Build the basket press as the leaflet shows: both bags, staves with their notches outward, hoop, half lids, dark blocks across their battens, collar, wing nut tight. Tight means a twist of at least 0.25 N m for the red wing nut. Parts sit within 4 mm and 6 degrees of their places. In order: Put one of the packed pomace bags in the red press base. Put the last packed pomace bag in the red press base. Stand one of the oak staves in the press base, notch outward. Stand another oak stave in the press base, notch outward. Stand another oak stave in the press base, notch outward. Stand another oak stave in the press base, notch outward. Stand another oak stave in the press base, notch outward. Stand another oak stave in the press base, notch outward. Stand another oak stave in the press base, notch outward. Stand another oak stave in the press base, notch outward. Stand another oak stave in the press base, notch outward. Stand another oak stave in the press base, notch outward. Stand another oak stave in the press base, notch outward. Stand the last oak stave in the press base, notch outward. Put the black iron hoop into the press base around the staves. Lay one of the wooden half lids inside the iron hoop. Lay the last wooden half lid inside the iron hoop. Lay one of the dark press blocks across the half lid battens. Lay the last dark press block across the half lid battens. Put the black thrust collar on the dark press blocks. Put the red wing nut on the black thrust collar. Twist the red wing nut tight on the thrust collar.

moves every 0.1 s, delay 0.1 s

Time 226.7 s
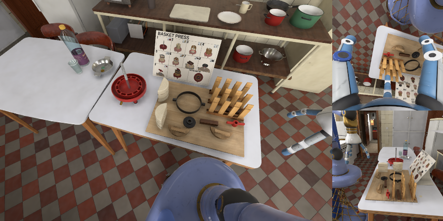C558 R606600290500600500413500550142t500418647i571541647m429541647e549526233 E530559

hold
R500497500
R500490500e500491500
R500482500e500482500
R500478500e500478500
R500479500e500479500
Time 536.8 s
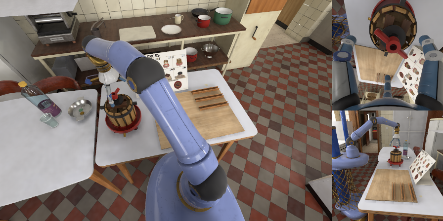C554 R439633379508600499508501600142t500418647i571541646m429541647e489558322 E487554

R533510497501500506500
R534506492501500504500
R532502487501500502500
R526500478
R517500471i497499502
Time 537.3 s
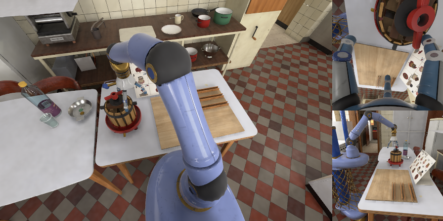C554 R456637374500600501508499600142t500418647i573542645m429541647e502545316 E487554

R504500468
R491499468i496498502
R479500474
R471500483i498497501
R467501496
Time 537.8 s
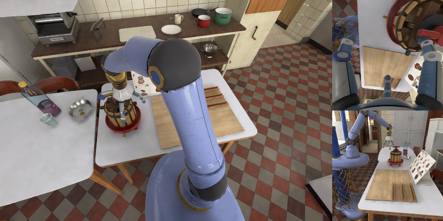C554 R452637359500600501509499600142t500418647i568542647m429541647e505539307 E487554

R469501509i502498500
R475501521i503499499
R483500529i504500499
R496500533500500501500i505502498
R509501532i505503498
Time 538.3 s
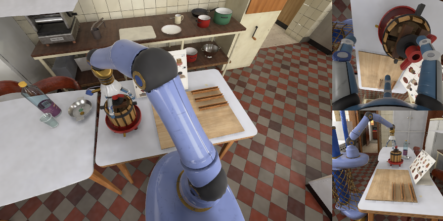C554 R439637367501600500508500600142t500418647i569537648m429541647e495547314 E487554

R521500526i504504498
R529500517i502504498
R533500504i500504499
R533500491i498503500
R526500479i497502501
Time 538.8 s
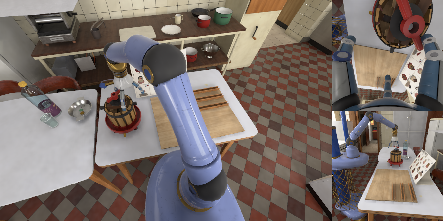C554 R453638376500600500508500600142t500418646i575542645m429541647e500548318 E487554

R517500471i496501501
R504499468i495499502
R491499468i495497502
R479500474i497496502
R471500483i498495502
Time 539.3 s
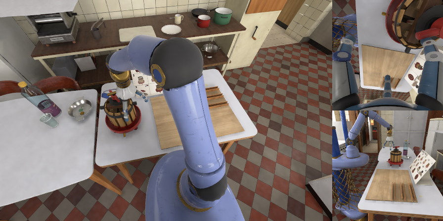C554 R456638360500600501509499600142t500418646i570544646m429541647e506539308 E487554

R467501496
R468501509
R475501521i503498500
R484501529i504500499
R496501532i504501498
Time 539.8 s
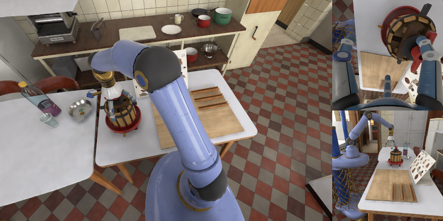C554 R440638364500600500508500600142t500418647i568538648m429541647e497545312 E487554

R509500532i504503498
R521500526
R529500517i503505498
R533500504i500504499
R532500491i498504500
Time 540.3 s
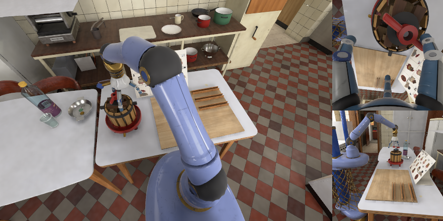C554 R449638377500600500508500600142t500418647i575540646m429541647e498549319 E487554

R526499480
R517499472i496500501
R504500467i496498502
R491500467i496497502
R479500474i497496502
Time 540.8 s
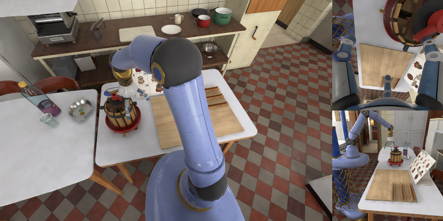C554 R458638363499600501508499600142t500418646i572544645m429541647e506540310 E487554

R471500484i498496502
R468501496i499496501
R468501508i501497500
R474501520i502498499
R484501529i504500499
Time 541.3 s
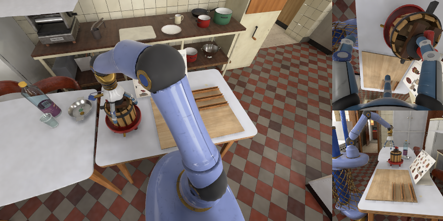C554 R442638361500600500508500600142t500418647i567539648m429541647e499543310 E487554

R497500533i505502498
R509500532i505503498
R521500526i504504498
R529500517i503505498
R533500504
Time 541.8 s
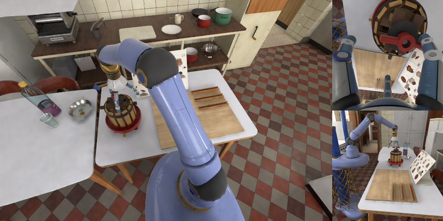C554 R446639376500600500508500600142t500418647i573539646m429541647e496550319 E487554

R532500492i498503500
R526499480
R517500471i496500502
R504500467i495499502
R492500468i495498502
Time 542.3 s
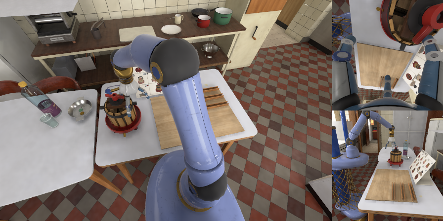C554 R459639367499600501508499600142t500418646i574545645m429541647e505542312 E487554

R480500474i496496502
R474500481
R483500490i500496501
R495500498i501497500
Ri502498500
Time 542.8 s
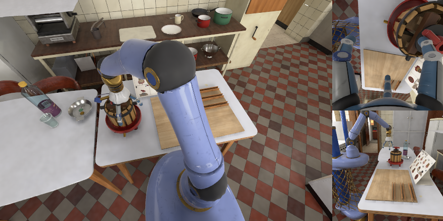C554 R450639357500600501509499600142t500418646i568541647m429541647e503540307 E487554

hold
Ri503500499
Ri503501499
hold
R498500500i503501499
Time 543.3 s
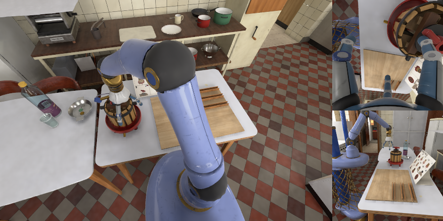C554 R450639357500600500508500600142t500418647i569540647m429541647e503540307 E487554

R496500500i503501499
R494500500i503501499
R494499500i503501499
R494499501
R495500501
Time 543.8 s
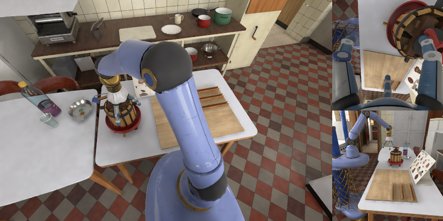C554 R448639357500600500508500600142t500418647i571541647m429541647e501541308 E487554

R495500501
R495500502i502500499
R495500502
R495500502
R495500503i503501498
